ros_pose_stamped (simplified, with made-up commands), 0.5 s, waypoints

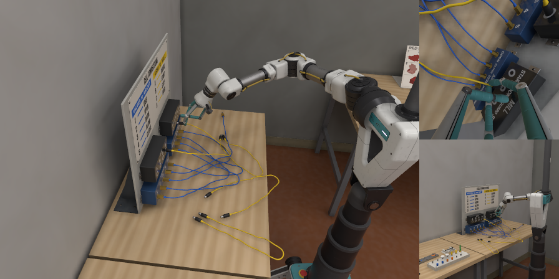R 663 -504 154, 49 -11 -87, 84 -19 50, 24, tips 0 41 169, 6 2 198, -8 3 199. Base. Camera 663 789 1052, -7 -79 -61, -100 7 3
pose: {position: {x: 0.6629, y: -0.5039, z: 0.1538}, orientation: {x: 0.755, y: 0.603, z: 0.162, w: 0.202}}
gripper: {position: 0.0238}
thumb: {thumb_x: 0.0000, thumb_y: 0.0407, thumb_z: 0.1694}
index: {index_x: 0.0056, index_y: 0.0023, index_z: 0.1985}
middle: {middle_x: -0.0075, middle_y: 0.0030, middle_z: 0.1988}
base: {forward: 0.0000, left: 0.0000, turn_left: 0.000}

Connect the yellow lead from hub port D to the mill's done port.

pose: {position: {x: 0.6749, y: -0.5062, z: 0.1540}, orientation: {x: 0.754, y: 0.603, z: 0.162, w: 0.203}}
gripper: {position: 0.0449}
thumb: {thumb_x: 0.0000, thumb_y: 0.0412, thumb_z: 0.1697}
index: {index_x: -0.0237, index_y: -0.0003, index_z: 0.1863}
middle: {middle_x: 0.0226, middle_y: 0.0003, middle_z: 0.1862}
base: {forward: 0.0001, left: 0.0001, turn_left: 0.000}
